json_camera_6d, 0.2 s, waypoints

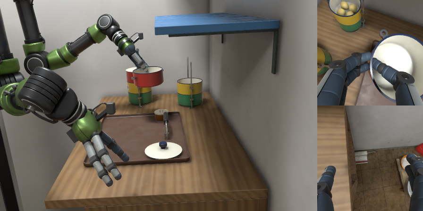R -92 138 710, 61 79 5, -7 11 -99, 126, tips 0 -75 146, 12 74 147, -12 74 147. L -57 -153 1291, 61 72 32, 20 25 -95, 0, tips 0 7 144, 12 -5 145, -12 -6 146. Base. Camera 467, -5 -95 -31
{"right": {"position": [-0.092, 0.138, 0.710], "rotation": [0.786, -0.606, -0.123, -0.069, 0.112, -0.991], "gripper": 0.126, "thumb": [0.000, -0.075, 0.146], "index": [0.012, 0.074, 0.147], "middle": [-0.012, 0.074, 0.147]}, "left": {"position": [-0.057, -0.153, 1.291], "rotation": [0.764, -0.646, -0.005, 0.204, 0.248, -0.947], "gripper": 0.000, "thumb": [0.000, 0.007, 0.144], "index": [0.012, -0.005, 0.145], "middle": [-0.012, -0.006, 0.146]}, "base": [0.000, 0.000, 0.000]}

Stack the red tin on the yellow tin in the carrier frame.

{"right": {"position": [-0.092, 0.138, 0.710], "rotation": [0.786, -0.606, -0.122, -0.069, 0.111, -0.991], "gripper": 0.126, "thumb": [0.000, -0.075, 0.146], "index": [0.012, 0.074, 0.147], "middle": [-0.012, 0.074, 0.147]}, "left": {"position": [-0.042, -0.192, 1.321], "rotation": [0.706, -0.691, 0.155, 0.402, 0.212, -0.890], "gripper": 0.000, "thumb": [0.000, -0.027, 0.118], "index": [0.012, 0.023, 0.128], "middle": [-0.012, 0.024, 0.127]}, "base": [0.000, 0.000, 0.000]}
